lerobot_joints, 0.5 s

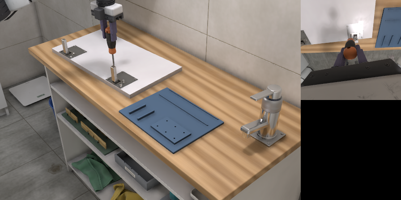R joints -68 100 82 78 82 99 139, 760 280 196, 0 -1 -100, 49 -87 1, 31. Torso joints 608. Camera 481 -944 778, 27 78 -57, 94 -35 -4
{"j1.pos": -68.0, "j2.pos": 99.7, "j3.pos": 82.2, "j4.pos": 77.8, "j5.pos": 81.7, "j6.pos": 99.3, "j7.pos": 139.4, "grip.pos": 28, "t1.pos": 608.1}

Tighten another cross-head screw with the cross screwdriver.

{"j1.pos": -68.0, "j2.pos": 99.5, "j3.pos": 82.1, "j4.pos": 77.9, "j5.pos": 81.9, "j6.pos": 99.4, "j7.pos": 145.3, "grip.pos": 20, "t1.pos": 608.0}
